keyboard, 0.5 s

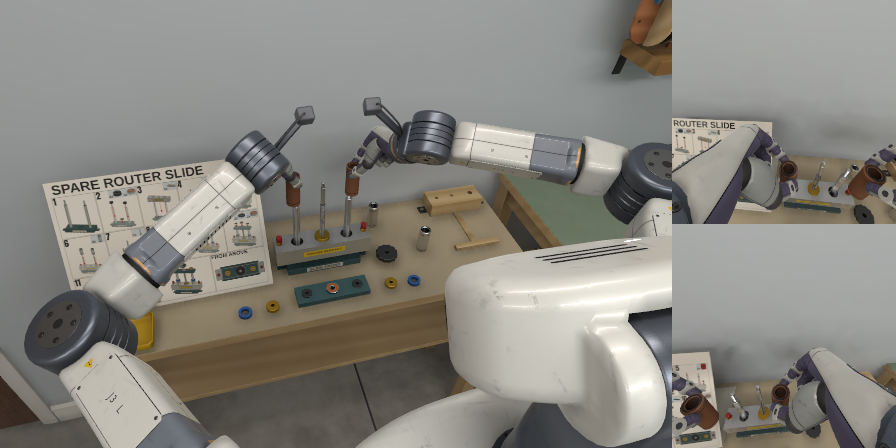R 57 576 755, -56 83 8, 14 0 99, 12, tips 15 28 124, 15 65 125, 6 45 62, -10 43 56, -22 42 51. L -66 576 719, 45 82 35, 61 0 -79, 12, tips 15 -27 124, 15 -64 126, 6 -45 63, -10 -43 56, -22 -42 51. Base. Camera 890, 2 70 72, 100 -4 0

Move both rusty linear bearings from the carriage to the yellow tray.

R> a28 f80 s48 q9 x12 L> a50 f81 s52 q3 x12
